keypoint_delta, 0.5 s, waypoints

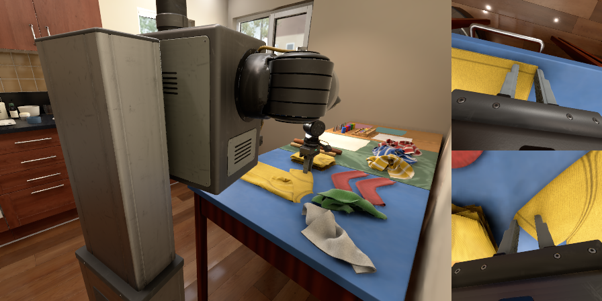R 398 410 923, 0 100 0, -72 1 -69, 28. L 149 410 1065, 0 100 -1, 72 1 69, 28. Base. Camera 1266, 1 33 94, 100 -2 0

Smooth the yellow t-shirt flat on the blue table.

R500505500 L500506500500500500500500500 B500500500
